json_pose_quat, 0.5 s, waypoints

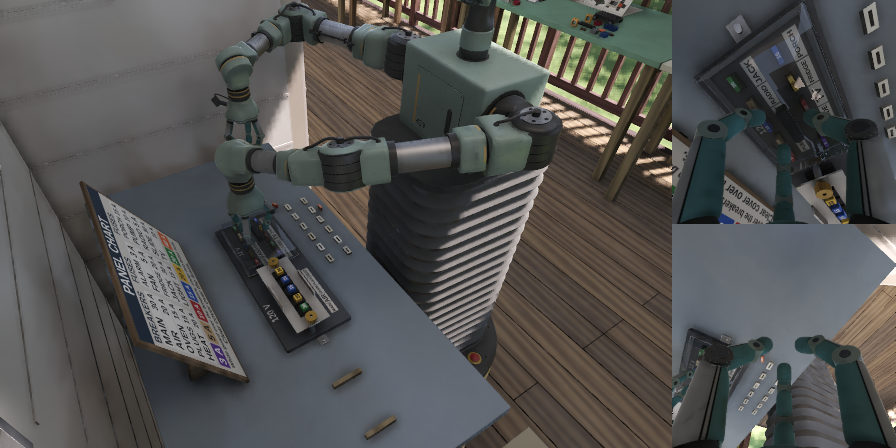R 440 -405 159, -1 0 -100, -100 -7 1, 31, tips 0 -24 147, 20 12 146, -20 12 146. L 531 -149 66, -3 0 -100, -100 -7 3, 49, tips 0 34 146, 28 -17 147, -27 -16 146. Base. Camera 726 704 901, -33 -64 -69, -89 46 -1
{"right": {"position": [0.440, -0.405, 0.159], "rotation": [0.001, 0.733, -0.681, -0.003], "gripper": 0.031, "thumb": [0.000, -0.024, 0.147], "index": [0.020, 0.012, 0.146], "middle": [-0.020, 0.012, 0.146]}, "left": {"position": [0.531, -0.149, 0.066], "rotation": [0.010, 0.730, -0.683, -0.013], "gripper": 0.049, "thumb": [0.000, 0.034, 0.146], "index": [0.028, -0.017, 0.147], "middle": [-0.027, -0.016, 0.146]}, "base": [0.000, 0.000, 0.000]}

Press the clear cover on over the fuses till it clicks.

{"right": {"position": [0.441, -0.405, 0.159], "gripper": 0.030}, "left": {"position": [0.517, -0.105, 0.136], "rotation": [-0.001, 0.730, -0.683, -0.002], "thumb": [0.000, 0.033, 0.146], "middle": [-0.028, -0.016, 0.146]}}
